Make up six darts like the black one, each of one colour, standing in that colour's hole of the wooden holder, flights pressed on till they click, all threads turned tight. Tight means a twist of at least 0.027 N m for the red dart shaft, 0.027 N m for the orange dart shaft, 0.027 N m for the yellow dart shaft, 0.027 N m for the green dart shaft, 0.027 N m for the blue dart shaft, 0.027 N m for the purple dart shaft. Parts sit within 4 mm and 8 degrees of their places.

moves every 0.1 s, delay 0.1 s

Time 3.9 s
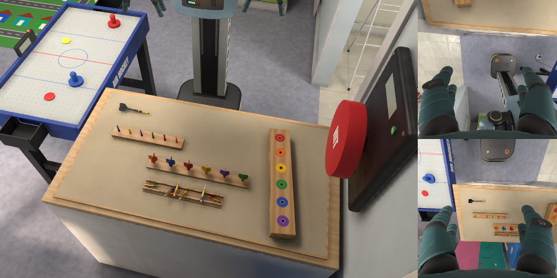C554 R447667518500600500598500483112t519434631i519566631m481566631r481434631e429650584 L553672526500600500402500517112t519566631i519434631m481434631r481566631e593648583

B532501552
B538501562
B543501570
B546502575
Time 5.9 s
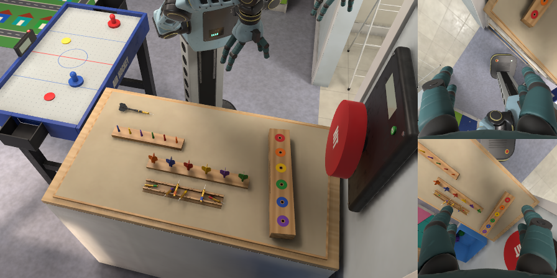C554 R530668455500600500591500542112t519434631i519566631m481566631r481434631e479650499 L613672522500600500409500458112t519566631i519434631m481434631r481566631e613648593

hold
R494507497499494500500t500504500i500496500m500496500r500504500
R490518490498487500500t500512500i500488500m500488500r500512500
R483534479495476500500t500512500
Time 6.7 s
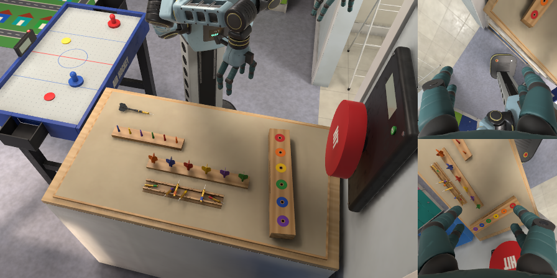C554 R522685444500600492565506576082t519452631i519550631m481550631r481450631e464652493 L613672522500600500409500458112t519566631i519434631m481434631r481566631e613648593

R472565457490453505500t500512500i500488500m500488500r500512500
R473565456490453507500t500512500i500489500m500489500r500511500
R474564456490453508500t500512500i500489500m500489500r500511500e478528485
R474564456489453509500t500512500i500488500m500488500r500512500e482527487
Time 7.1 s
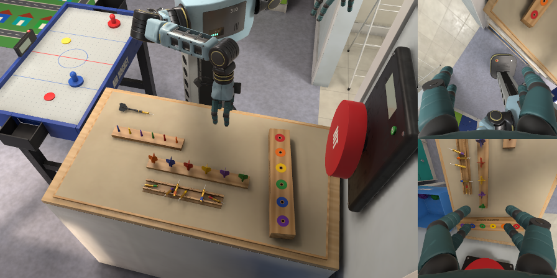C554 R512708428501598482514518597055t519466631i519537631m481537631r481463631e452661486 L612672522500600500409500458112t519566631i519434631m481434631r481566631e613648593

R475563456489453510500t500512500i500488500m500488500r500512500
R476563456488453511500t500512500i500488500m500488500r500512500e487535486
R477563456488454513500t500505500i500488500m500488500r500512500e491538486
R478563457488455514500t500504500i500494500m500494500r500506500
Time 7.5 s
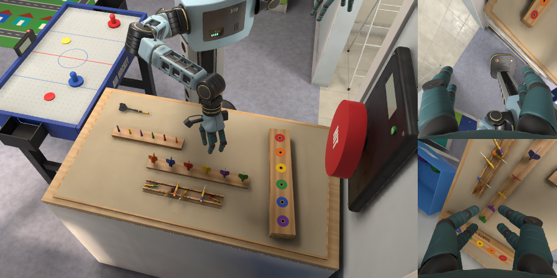C554 R504730413503596471458527587027t519481631i519524631m481524631r481476631e446671481 L612672522500600500409500458112t519566631i519434631m481434631r481566631e613648593

R479562458488456515500t500502500i500494500m500494500r500506500
R481560460488457516500t500509497i500489496m500489496r500511496
R483556464488460515500t500501499i500498499m500498499r500502499
R486545471490468513500t500499500
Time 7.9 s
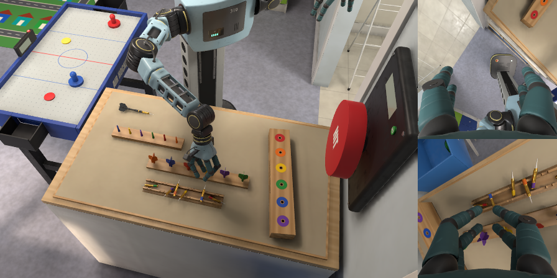C554 R497751398504592461417524549012t519486630i519514630m481514630r481486630e446683477 L612672522500600500409500458112t519566631i519434631m481434631r481566631e613648593

R490532479492477510500i500503501m500503501r500497501
R494517489i500502501m500502501
hold
R499501499499499500500
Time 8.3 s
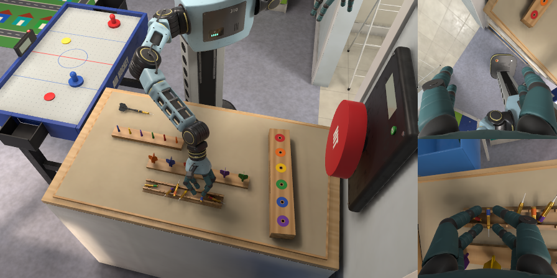C554 R494762391505589455404517524017t519483631i519517631m481517631r481484631e447691475 L612672522500600500409500458112t519566631i519434631m481434631r481566631e613648593

hold
hold
R500499501
hold
hold
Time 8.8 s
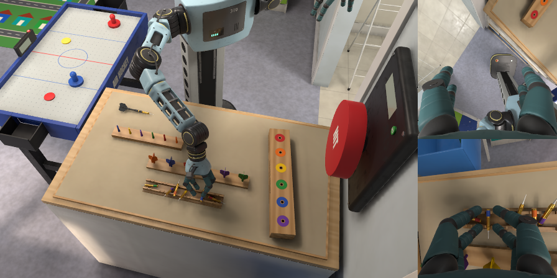C554 R494762391505589455404518524017t519483631i519517631m481517631r481484631e448691475 L612672522500600500409500458112t519566631i519434631m481434631r481566631e613648593

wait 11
R499498502
hold
hold
hold
hold
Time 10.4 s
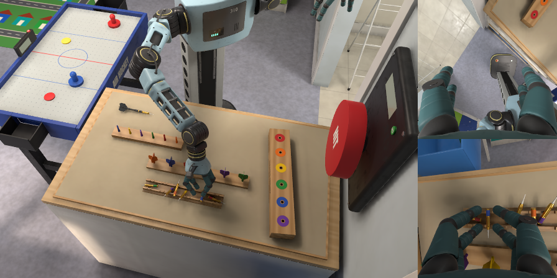C554 R494762391505589455405518524017t519483631i519517631m481517631r481484631e447691476 L612672522500600500409500458112t519566631i519434631m481434631r481566631e613648593

R500502501
R501505500
R501509499499500501500
R501513498
R501515498
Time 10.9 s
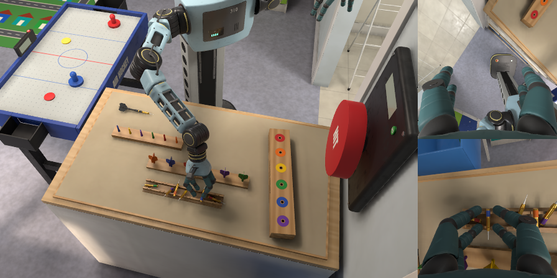C554 R494764391505589455404517524017t519483631i519517631m481517631r481484631e448692475 L612672522500600500409500458112t519566631i519434631m481434631r481566631e613648593

R501516498
R501513499
R499510500
hold
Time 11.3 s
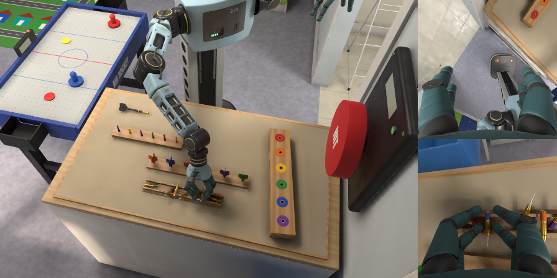C554 R495769390505589455404517524017t519483631i519517631m481517631r481484631e450695475 L612672522500600500409500458112t519566631i519434631m481434631r481566631e613648593

hold
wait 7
R500500500
R501500500
hold
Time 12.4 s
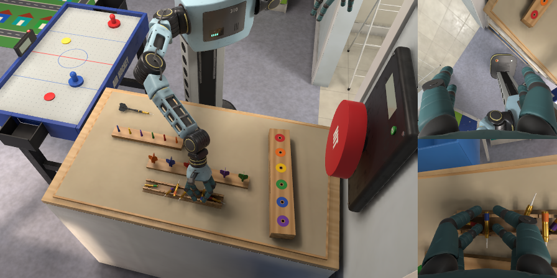C554 R494770390505589455404517524017t519483631i519517631m481517631r481484631e451696474 L612672522500600500409500458112t519566631i519434631m481434631r481566631e613648593

hold
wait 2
Rt500504500i500496500m500496500r500504500
hold
Rt500504500i500495500m500495500
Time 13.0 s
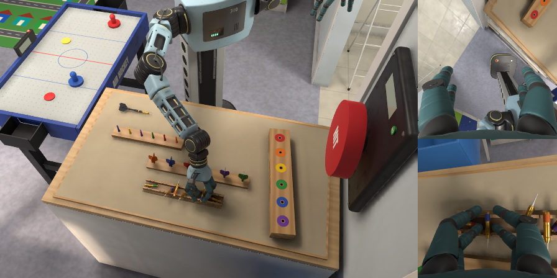C554 R495771389505589455404517524016t519484631i519516631m481516631r481484631e451696474 L612672522500600500409500458112t519566631i519434631m481434631r481566631e613648593

Rt500504500i500495500m500495500r500504500
Rt500504500i500495500m500495500r500504500
Rt500504500i500495500m500495500
Rt500504500i500495500m500501500r500499500
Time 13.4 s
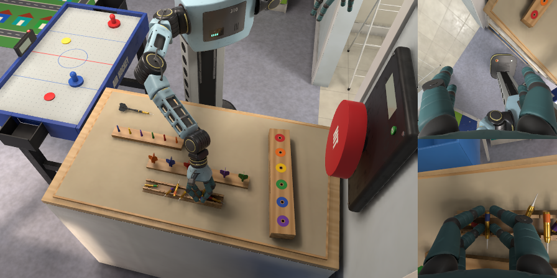C554 R495771389505589455404517524005t519489631i519511631m481511631r481488631e451696474 L612672522500600500409500458112t519566631i519434631m481434631r481566631e613648593

Rt500504500i500495500m500501500r500499500
Ri500498500m500498499r500501500
Rt500503498i500495497m500491497r500508497
Rt500503498i500494497m500490497
Rt500501499i500496498m500494498r500505498
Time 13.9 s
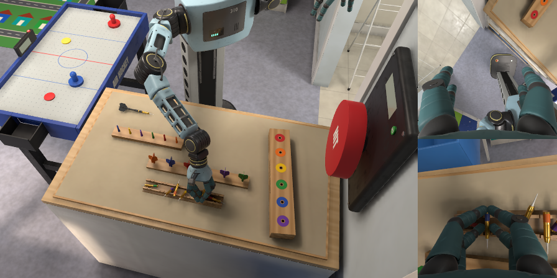C554 R495771389505589455404517524000t519493631i519506631m481510631r481489631e451696474 L612672522500600500409500458112t519566631i519434631m481434631r481566631e613648593

R500496501
R500491501
R502486503500499499500
R505484507500497499500
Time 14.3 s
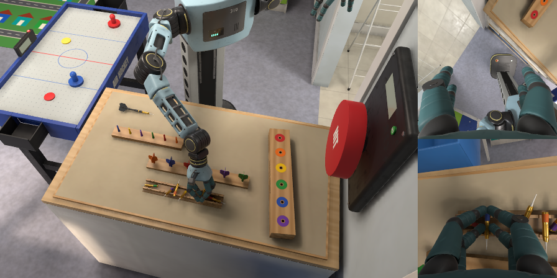C554 R495769389505589455404517524000t519493631i519506631m481510631r481489631e451696474 L612672522500600500409500458112t519566631i519434631m481434631r481566631e613648593

R512481515500492497500
R521476526499485494500
R530471537498479491500e470483509
R537469547497474489500e467485511
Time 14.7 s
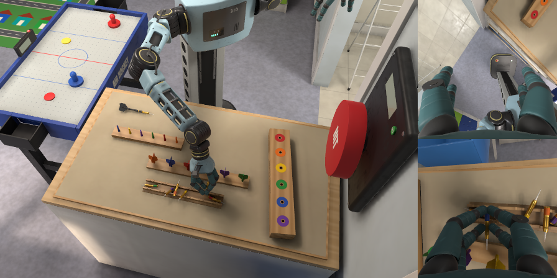C554 R500762395514588455403521513000t519493631i519506631m481510631r481489631e446692476 L612672522500600500409500458112t519566631i519434631m481434631r481566631e613648593

R541470554496471487500e467490512
R542472558494469486500
R541475561492468485500
R540478563490468484500
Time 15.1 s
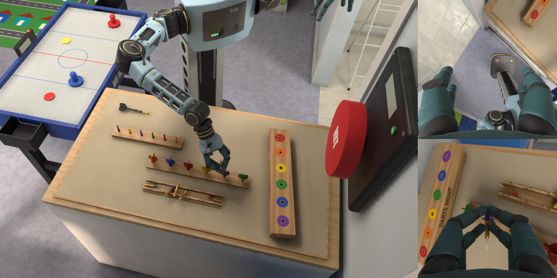C554 R514753412540582459409534479000t519493631i519506631m481510631r481489631e435688480 L612672522500600500409500458112t519566631i519434631m481434631r481566631e613648593

R539481565488469483500
R538484567487470483500
R537487569485470482500e484511508
R535490571484471481500e489510506 L500500501
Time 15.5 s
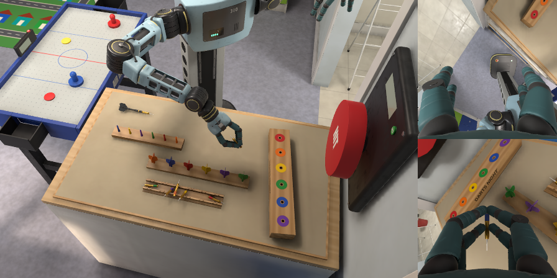C554 R529746434567566467430543444000t519493631i519506631m481509631r481489631e425690484 L612672522500600500409500458112t519566631i519434631m481434631r481566631e613648593

R534494572482472480500e491518504
R532498574481474480500t500502499m500495498
R530502574481476479500r500503499
R526504571482478479500
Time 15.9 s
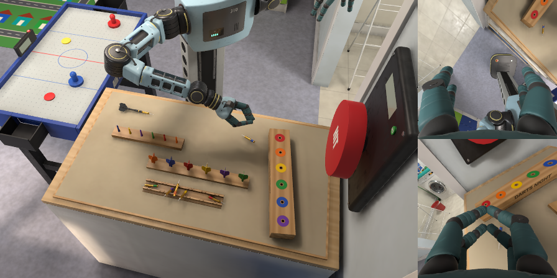C554 R542743461590540482465538414000t519493630i519506631m481506630r481492630e421701486 L612672522500600500409500458112t519566631i519434631m481434631r481566631e613648592

R523506567482481480500
R520510565481483480500
R518513564481485479500
R515517563481487478500
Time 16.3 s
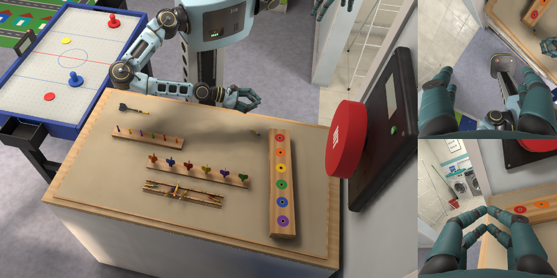C554 R550745481598519494490525404000t519493630i519506631m481506630r481492630e421718490 L612672522500600500409500458112t519566631i519434631m481434631r481566631e613648592

R513519562482488478500
R510518552485491481500e512545528
R508514539488494486500e511527518
R504509523493497492500e508513508
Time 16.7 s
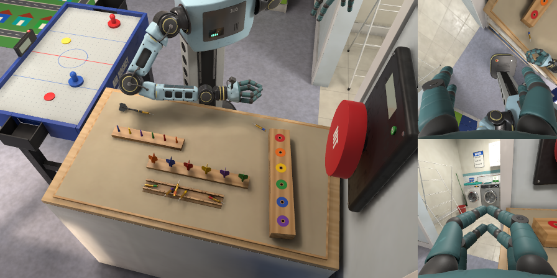C554 R555751500600496506506505400000t519493630i519506631m481506630r481492630e424740501 L612672522500600500409500458112t519566631i519434631m481434631r481566631e613648592

R502505512496498496500
hold
hold
R499499501
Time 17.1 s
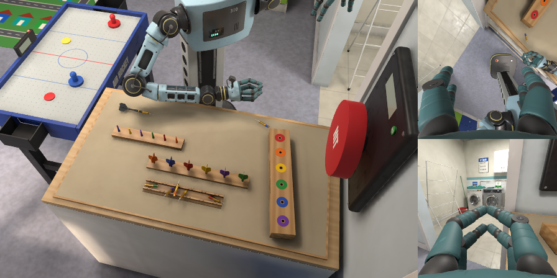C554 R556752504599491508508500400000t519493630i519506631m481506630r481492630e426744503 L613672522500600500409500458112t519566631i519434631m481434631r481566631e613648592

hold
hold
hold
hold
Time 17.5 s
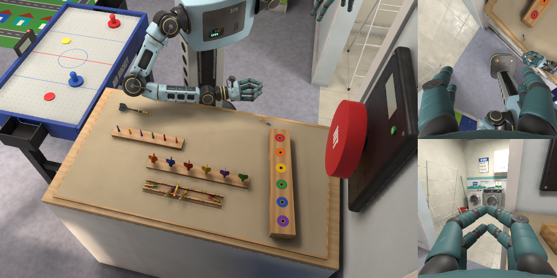C554 R555752505599491509509500400000t519493630i519506631m481506630r481492630e426743503 L613672522500600500409500458112t519566631i519434631m481434631r481566631e613648592

hold
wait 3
Rt500499500i500499499m500501500r500499500
Rt500495500i500505500m500506501r500495501
Rt500491500i500510500m500510501r500492501
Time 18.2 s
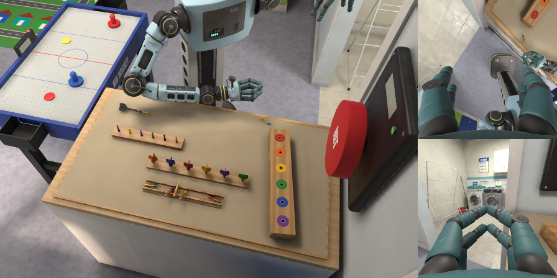C554 R555752505599491509509500400000t519492630i519506630m481507630r481492630e426743503 L613672522500600500409500458112t519566631i519434631m481434631r481566631e613648592

Rt500492501i500510501m500509501r500492501
hold
hold
hold
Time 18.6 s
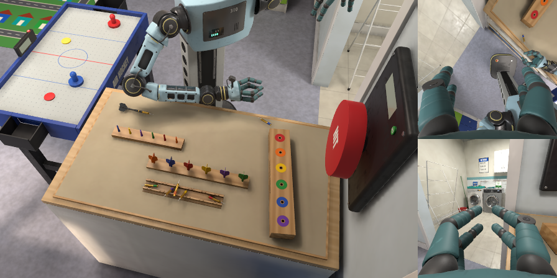C554 R555752505599491509509500400016t519484631i519516631m481516631r481484631e426743503 L613672522500600500409500458112t519566631i519434631m481434631r481566631e613648592

R499499500
R495497494502503502500
R490495486504507505500
R481490472507513510500
R473487459509519514500e474498527
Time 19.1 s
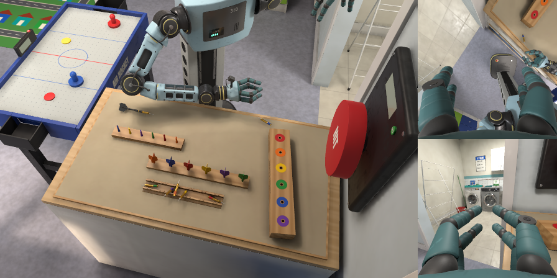C554 R554751501600494504504503400017t519483631i519516631m481516631r481483631e424743504 L613672522500600500409500458112t519566631i519434631m481434631r481566631e613648592

R466485449511524518500e476506538
R461487444513527519500e484513542
R458489439513530519500
R457492436513532519500
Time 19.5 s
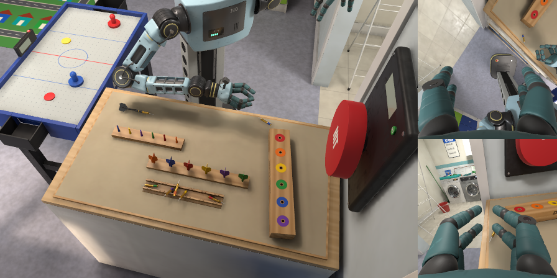C554 R542747484596516478476514404017t519483631i519517631m481516631r481483631e416743514 L612672522500600500409500458112t519566631i519434631m481434631r481566631e613648592

R457494434513534518500
R457496434512536517500
R457498434511537516500e523512487
R456499435510537515500e524506477
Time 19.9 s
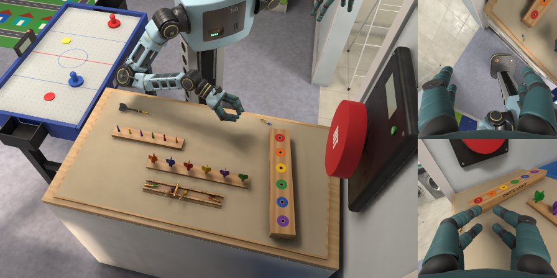C554 R527746461576540449439519423017t519483631i519517631m481516631r481483631e418748518 L612672522500600500409500458112t519566631i519434631m481434631r481566631e613648592

R456501435509537514500
R457503435507538513500
R459506436506538513500e519483458
R459508437505538513500e508461448
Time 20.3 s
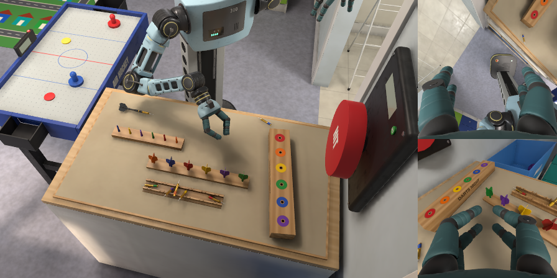C554 R512747438542556429411513457017t519483631i519517631m481516631r481483631e426749510 L612672522500600500409500458112t519566631i519434631m481434631r481566631e613648592

R457509436503538513500e502445444
R455510435501538512500e508444449
R454513435500538512500e518451456
R455515436499537512500e529459462
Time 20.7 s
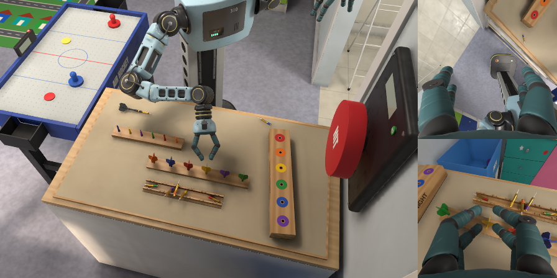C554 R497752417500563422400500500017t519483631i519517631m481516631r481483631e429735493 L612672522500600500409500458112t519566631i519434631m481434631r481566631e613648593

R457517440497536512500e538467468
R461517444496533511500e545475474
R469513455496526509500e544482480
R478509468496519507500e537488487
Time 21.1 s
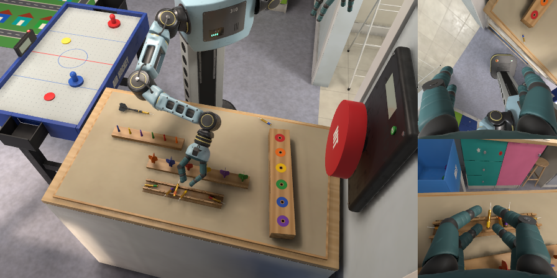C554 R482758396461559429409487540017t519483631i519517631m481516631r481483631e440723481 L612672522500600500409500458112t519566631i519434631m481434631r481566631e613648593

R487504483e524494492
R494501493498505502500
hold
hold
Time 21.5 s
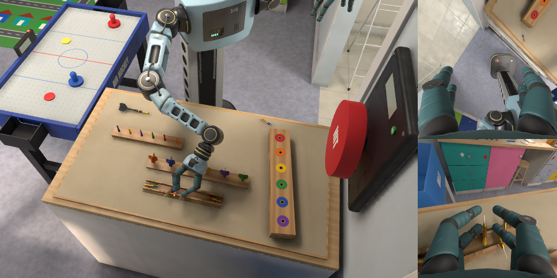C554 R477760390449555434416484552017t519483631i519517631m481516631r481483631e449720478 L612672522500600500409500458112t519566631i519434631m481434631r481566631e613648593

hold
R499503499501500500500
R499507497501500499500
R498513496502500499500e507497498
R498517495e507496499
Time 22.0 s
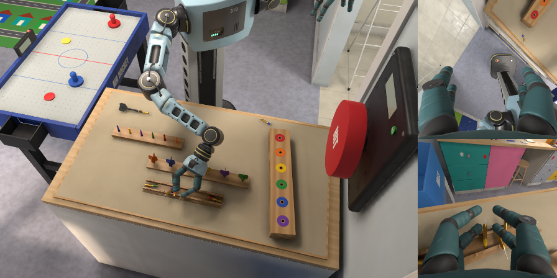C554 R477761389449555434416484552017t519483631i519517631m481516631r481483631e450720478 L612672522500600500409500458112t519566631i519434631m481434631r481566631e613648593

R497516496501499499500e505495498
R498513498e504498499
hold
hold
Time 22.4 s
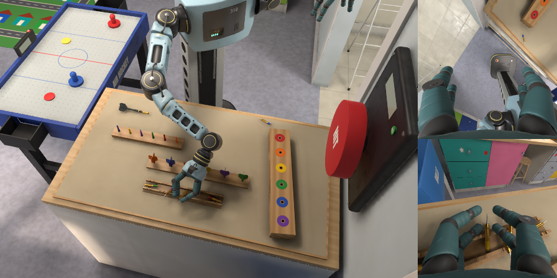C554 R477767388450557435415484551017t519483631i519517631m481516631r481483631e451719477 L613672522500600500409500458112t519566631i519434631m481434631r481566631e613648593

R499500501
hold
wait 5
R500499501t500506500i500494500m500495500r500504500
hold
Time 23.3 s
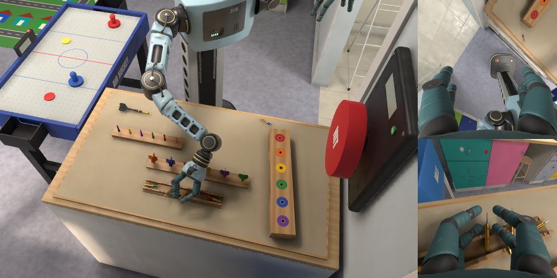C554 R476768388450557434415484551017t519484631i519517631m481516631r481483631e451719477 L612672522500600500409500458112t519566631i519434631m481434631r481566631e613648593

Rt500506500m500495500r500504500e502496499
R500499502t500506500i500494500m500495500r500504500
R500496502t500506500i500494500m500495500r500504500
R500493501t500506500i500494500m500495500r500505500
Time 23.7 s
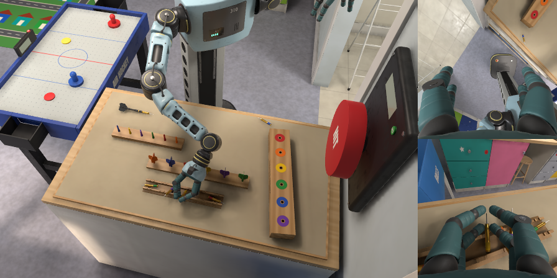C554 R477767388450557434415485551002t519491632i519510631m481511631r481487631e451718477 L612672522500600500409500458112t519566631i519434631m481434631r481566631e613648593

R500489501t500502499i500497499m500497499r500503499e500492498
R500487501t500506496i500491495m500490495r500510495e500489497
R500487501t500502498i500496497m500495497r500505498e500488497
R499489501r500504498e501491497
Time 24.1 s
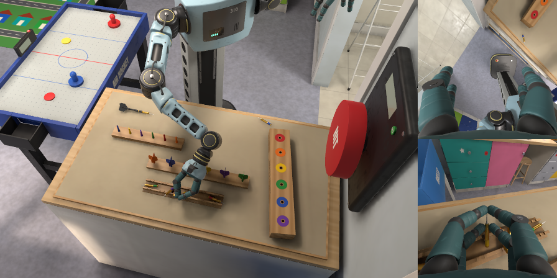C554 R477764388450557434415484551000t519494631i519507631m481509631r481489631e451716476 L612672522500600500409500458112t519566631i519434631m481434631r481566631e613648593

R499493501e500493499
Re502498499
hold
hold
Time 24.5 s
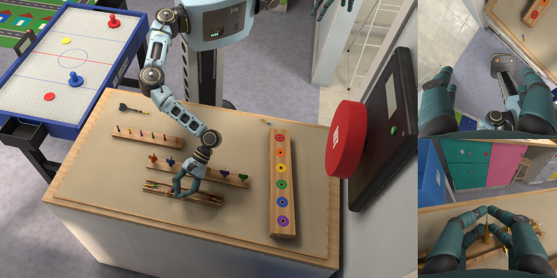C554 R477762388450557434415484551000t519494631i519507631m481509631r481488631e450713476 L612672522500600500409500458112t519566631i519434631m481434631r481566631e613648593

hold
hold
hold
R499495501
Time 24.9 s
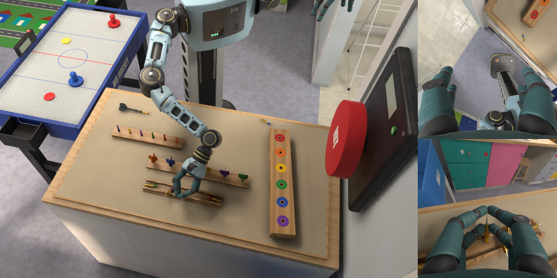C554 R477762388450557434415484551000t519494631i519507631m481509631r481489631e450713476 L612672522500600500409500458112t519566631i519434631m481434631r481566631e613648593

R500491502499500499500e498492499
R502489505498500496500e492489500
R506489510496499490500e486491500
R513489519494498480500e471493505
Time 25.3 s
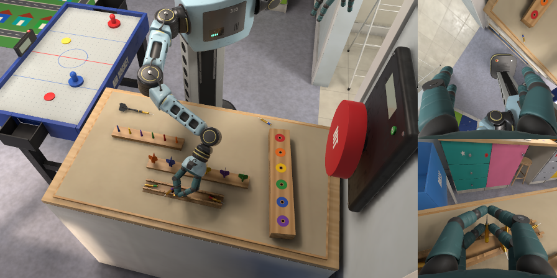C554 R477760388452557434415487551000t519494631i519507631m481509631r481489631e449711476 L612672522500600500409500458112t519566631i519434631m481434631r481566631e613648593

R519487527492497470500
R524486534491496461500
R527486539491496456500t500501499
R529488542494496453500
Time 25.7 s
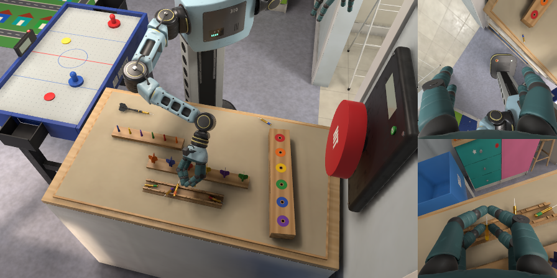C554 R485756397476563426415523547000t519494631i519507630m481508630r481490630e437709479 L612672522500600500409500458112t519566631i519434631m481434631r481566631e613648593

R530490543497496451500t500502499
R531492544501496451500
R532493545504495451500
R533494546508494452500
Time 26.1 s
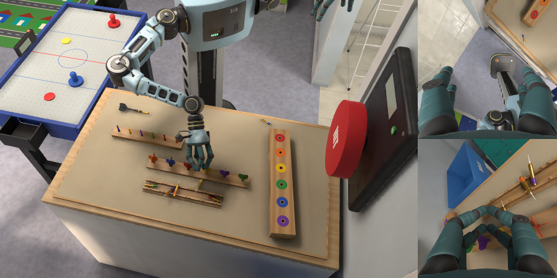C554 R496753411515562423439567542000t519494630i519507630m481506630r481491630e421709487 L612672522500600500409500458112t519566631i519434631m481434631r481566631e613648592

R534495547511493452500
R536496548515492453500
R537497550518491454500
R538498550520490457500
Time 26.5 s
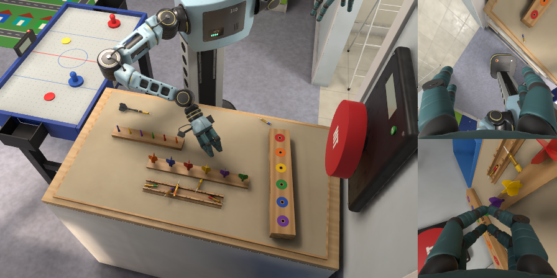C554 R509751427553552433480585549000t519494630i519507630m481506630r481491630e412710495 L612672522500600500409500458112t519566631i519434631m481434631r481566631e613648592

R538498552522489460500
R540498555524487462500
R542498559526485463500
R543499562528483465500
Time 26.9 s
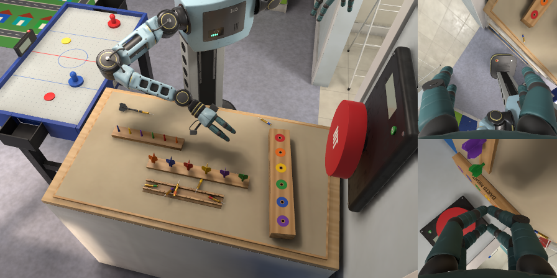C554 R523750445581534452510572569000t519494630i519507630m481506630r481491630e409713499 L612672522500600500409500458112t519566631i519434631m481434631r481566631e613648592

R543498564529482467500
R543497566529481470500e518535501
R543497568528481474500e523528494
R542496569526482478500e526523490
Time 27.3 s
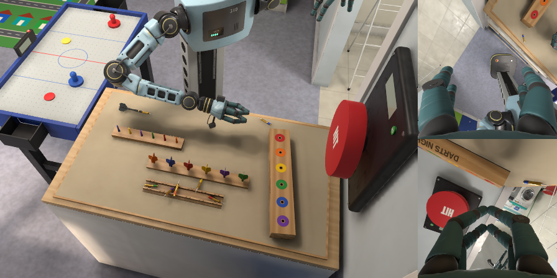C554 R539749467597512479515540591000t519494630i519507630m481506630r481491630e413727501 L612672522500600500409500458112t519566631i519434631m481434631r481566631e613648592

R540497571523482481500e529524490
R537498571520483485500
R533499568517485488500
R526499557513488492500
